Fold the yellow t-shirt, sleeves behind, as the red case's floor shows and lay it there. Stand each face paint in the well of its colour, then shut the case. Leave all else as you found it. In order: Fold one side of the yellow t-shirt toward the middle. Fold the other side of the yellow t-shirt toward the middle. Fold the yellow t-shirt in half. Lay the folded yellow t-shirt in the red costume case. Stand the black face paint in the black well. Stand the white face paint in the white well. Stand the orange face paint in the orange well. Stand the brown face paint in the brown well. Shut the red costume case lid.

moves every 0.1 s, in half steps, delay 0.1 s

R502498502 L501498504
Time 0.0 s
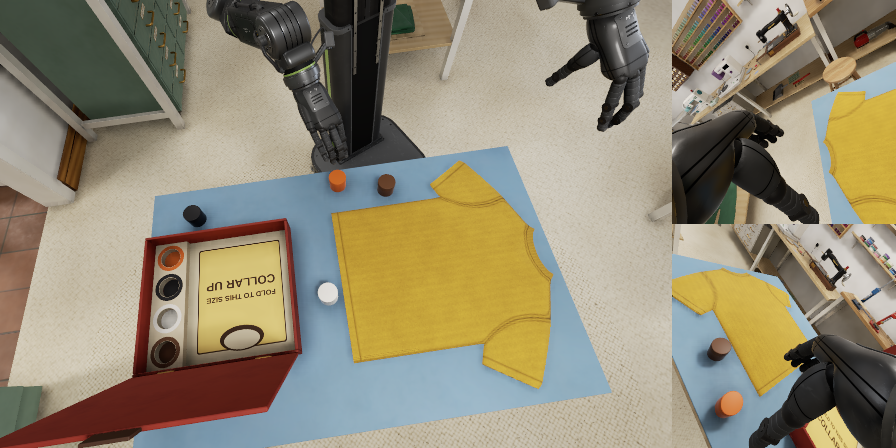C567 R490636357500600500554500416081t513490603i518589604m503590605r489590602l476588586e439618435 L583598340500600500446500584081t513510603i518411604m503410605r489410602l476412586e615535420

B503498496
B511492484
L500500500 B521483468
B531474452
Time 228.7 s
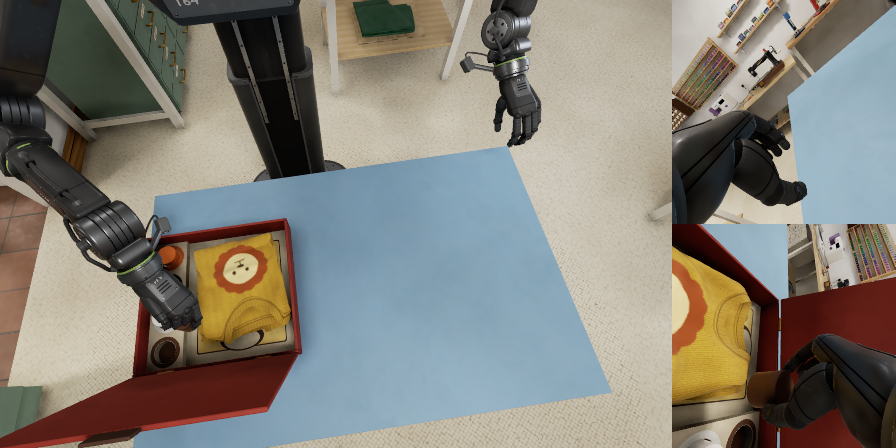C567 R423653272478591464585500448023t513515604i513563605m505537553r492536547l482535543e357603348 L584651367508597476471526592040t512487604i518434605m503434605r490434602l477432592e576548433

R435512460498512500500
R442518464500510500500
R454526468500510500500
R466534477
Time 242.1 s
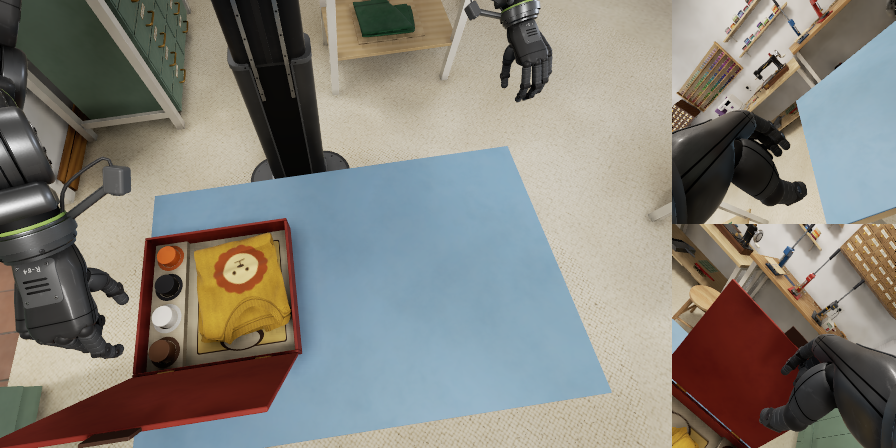C567 R434594263499599489520490403029t513510604i513568605m505536562r492534556l482533550e378578342 L583632380508597476470526592040t512487604i518434605m503434605r490434602l477432592e574530446

R506452473501512494500e508448469
R502468482e504464480
hold
R498494500
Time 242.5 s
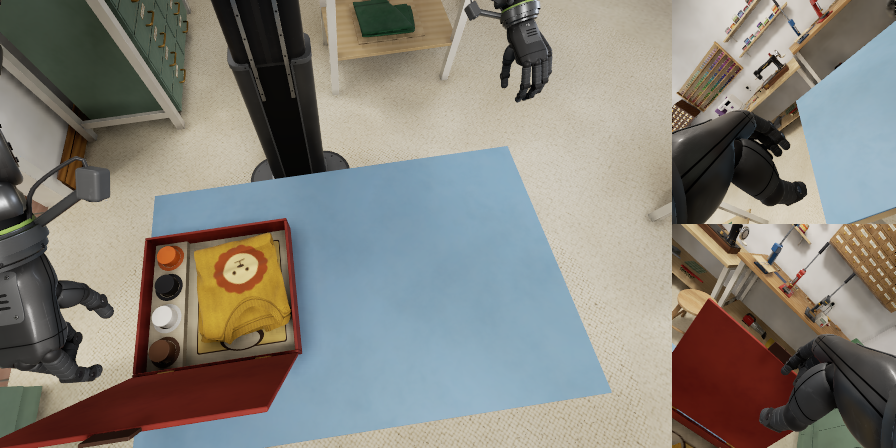C567 R436587258501599490513490401029t513510604i513568605m505536562r492534556l482533550e379569336 L583632380508597476470526592040t512487604i518434605m503434605r490434602l477432592e574530446

hold
hold
R499496496t500505500i500495500
R500496488e504484493
R500494480t500505500i500495500e506476489
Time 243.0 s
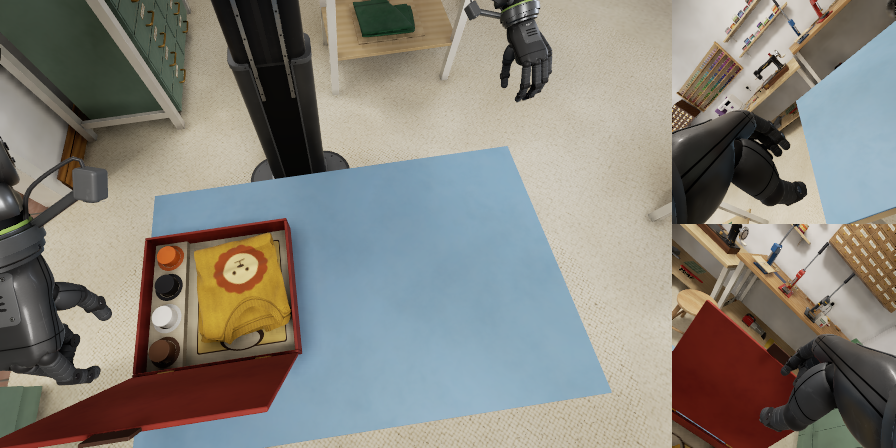C567 R436586258501599490514490401026t513512605i513565605m505536562r492534556l482533550e379568336 L583632380508597476470526592040t512487604i518434605m503434605r490434602l477432592e574530446

R501494474t500504500i500495500e509474488
R500494471t500504500i500495500e515478487
R503494468t500504500
R501494465498502500500t500502500i500497500
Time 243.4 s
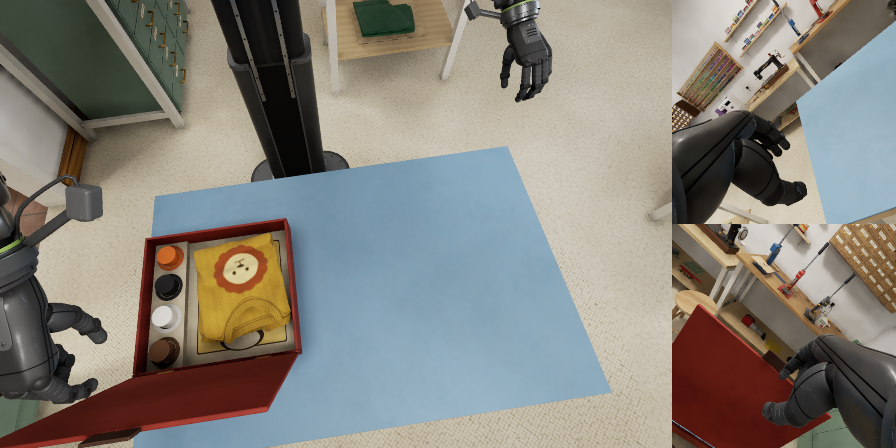C567 R436586253501599490514490401018t513517605i513560605m505536562r492534556l482533550e381564333 L583632380508597476470526592040t512487604i518434605m503434605r490434602l477432592e574530446

R503494464t500507499i500493499m500500499r500500498l500500499
R502496462t500501500i500499500m500500501r499500500l501500500
R502496460i500502500m500500501r499500500l500500501
R503500458m500500501r500500501l500500501
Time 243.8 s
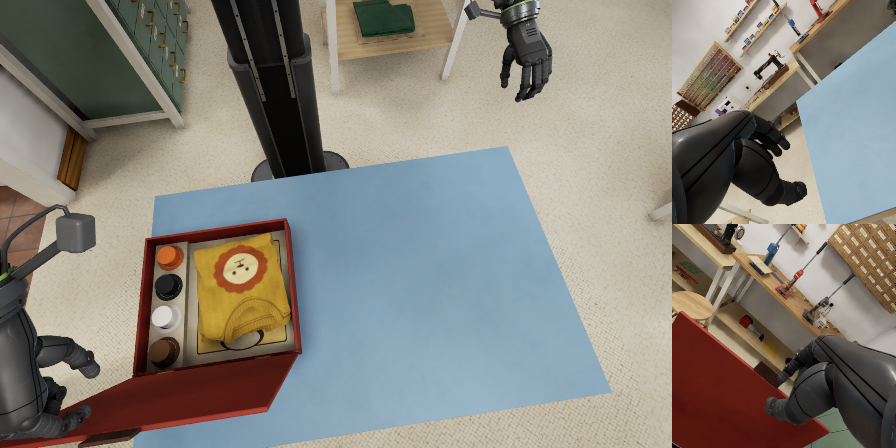C567 R437585246501599490513490401012t513521604i513556605m505536562r491534555l482533550e386561331 L583632380508597476470526592040t512487604i518434605m503434605r490434602l477432592e574530446

R505500456t500499500
R503504458
R502506462498500500500
R501512476
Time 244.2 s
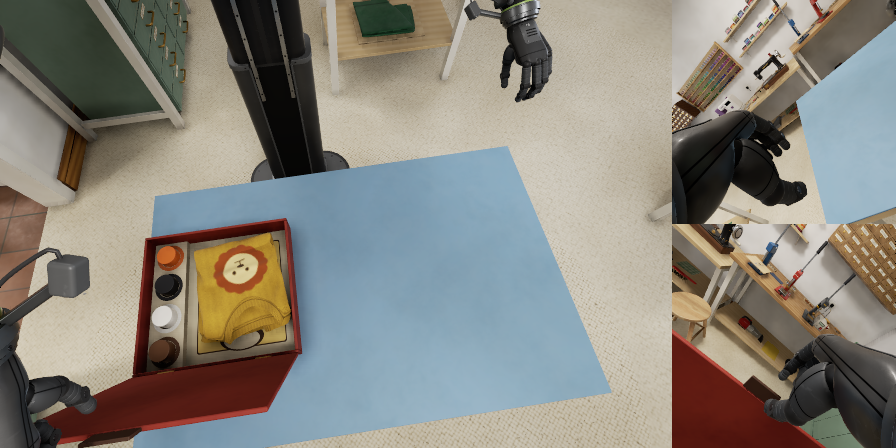C567 R438585238501599490513490401015t513520604i513559605m505536563r492534556l482533550e393557329 L583632380508597476470526592040t512487604i518434605m503434605r490434602l477432592e574530446

R500516490
R498524500
R497528505
R497530505
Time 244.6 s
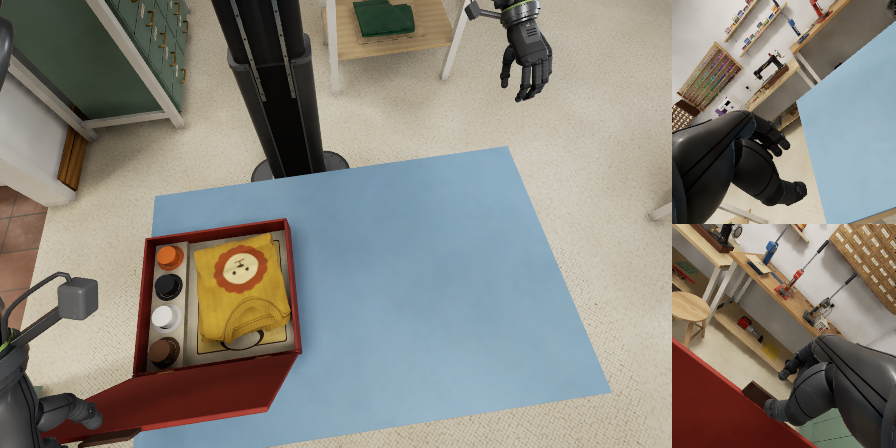C567 R439589235501599489513489401015t513520604i513559605m505536563r492534556l482533550e397556328 L583632380508597476470526592040t512487604i518434605m503434605r490434602l477432592e574530446

R496526507
R497518505
hold
hold
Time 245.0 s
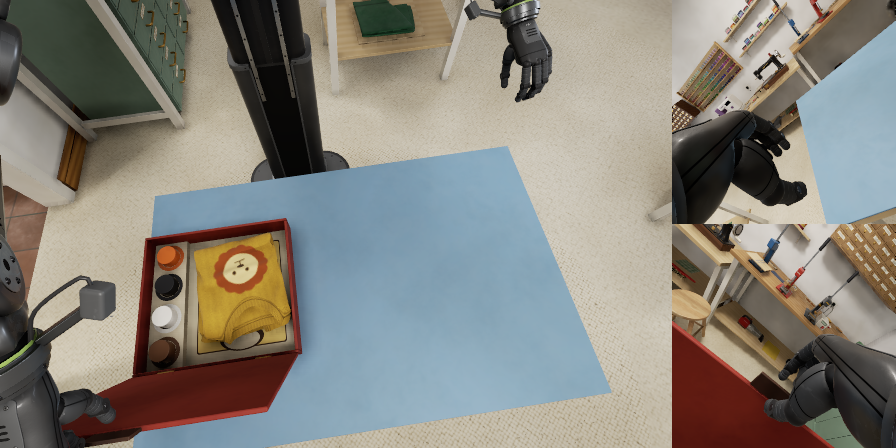C567 R439593236501599489513489401015t513520604i513559605m505536563r492534556l482533550e397559329 L583632380508597476470526592040t512487604i518434605m503434605r490434602l477432592e574530446

hold
hold
hold
R497498504
hold
hold
R495498503
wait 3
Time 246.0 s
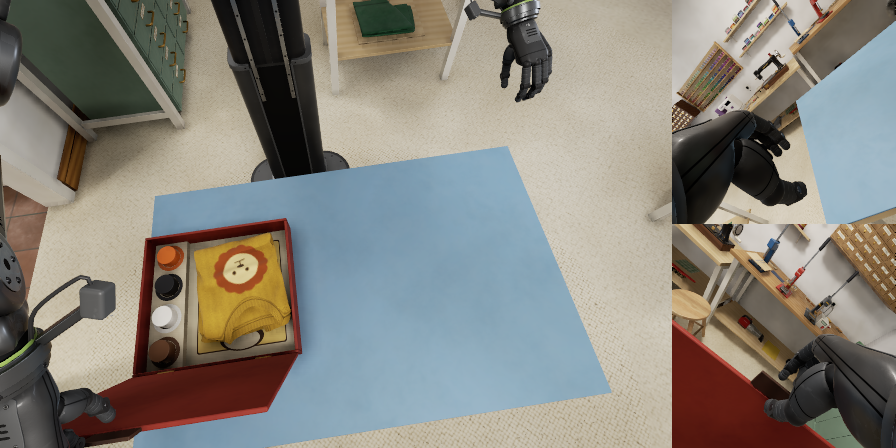C567 R438593236501599489513489401015t513520604i513559605m505536563r492534556l482533550e396559329 L583632380508597476470526592040t512487604i518434605m503434605r490434602l477432592e574530446

R497508505t500501500i500499500
R497516505t500506499i500494499m500500499r500500499l500500499
R497518505t500502500i500498500r500500499
R497510505t500503500i500497500
R498502508t501507499i501494499m500500498r500500499l500500499
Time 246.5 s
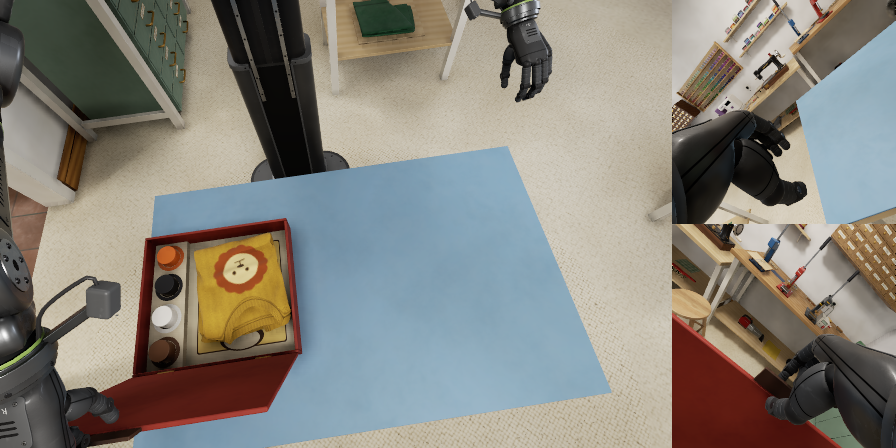C567 R438595236501599489513489401010t513523604i513555605m505536562r492534555l482533550e396560330 L583632380508597476470526592040t512487604i518434605m503434605r490434602l477432592e574530446

R496498509t500501500i500499500m500500501r500500501l500500501
R495496515t500499500m500500501
R494494521i499503501
R494492527
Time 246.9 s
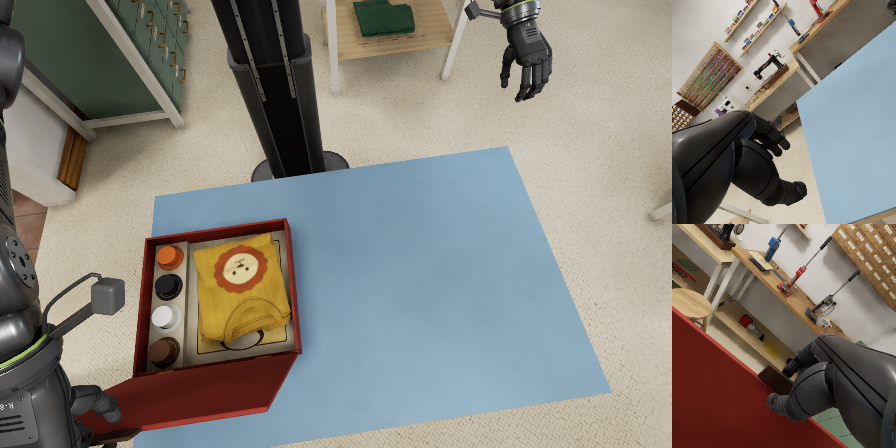C567 R438596238501599489513489401007t513525604i513554605m505536562r492534555l482533550e395561330 L583632380508597476470526592040t512487604i518434605m503434605r490434602l477432592e574530446

R493492533
R492494539498500498500
R491494543e459516512
R491496545498500500500
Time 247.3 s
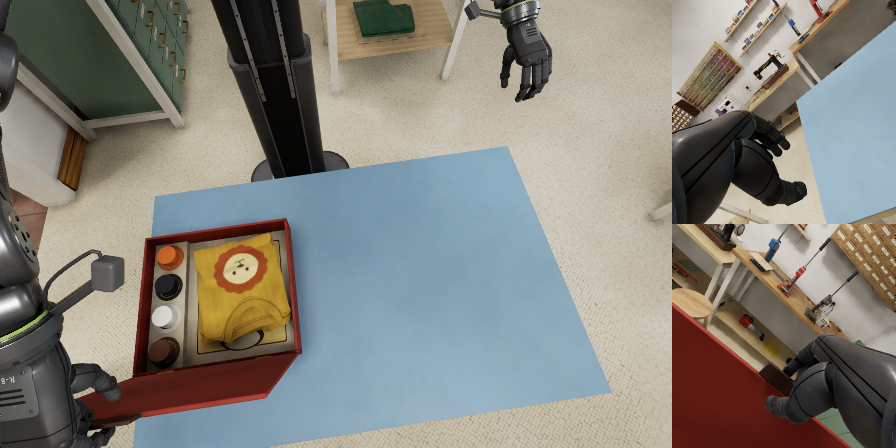C567 R438595242502599489513488402010t513524604i513556606m505536562r492534556l482533550e389564332 L583632380508597476470526592040t512487604i518434605m503434605r490434602l477432592e574530446

R491496545
R493498545498500500500
R493498545
R492498547
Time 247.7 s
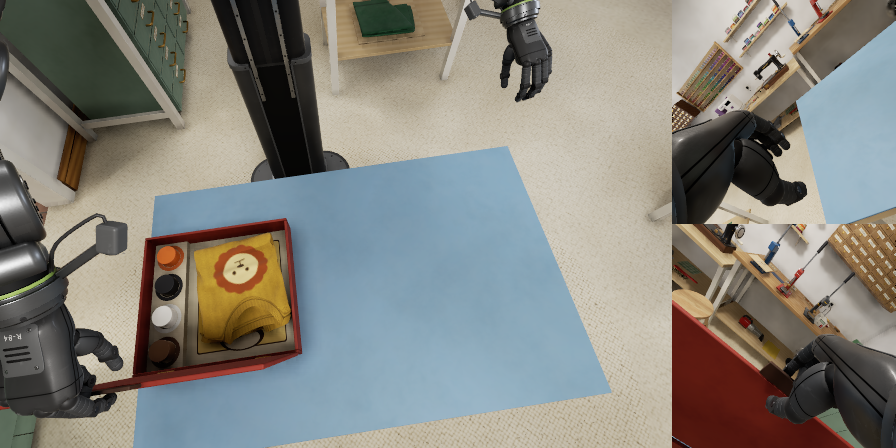C567 R437594250502599487513487402010t513523604i513556606m505536562r492534556l482533550e382567334 L583632380508597476470526592040t512487604i518434605m503434605r490434602l477432592e574530446

R490500547498500500500
R492502547
R491504545498500500500
R493504545498500500500
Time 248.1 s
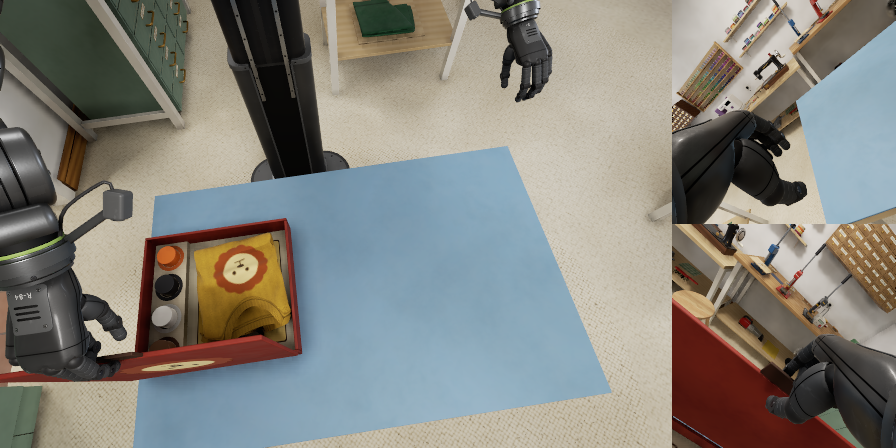C567 R436594258502599485513485402010t513523604i513556606m505536562r492534556l482533550e376570338 L583632380508597476470526592040t512487604i518434605m503434605r490434602l477432592e574530446

R491504543496500499500
R493506545
R491506545498498500500
R493508545498498500500
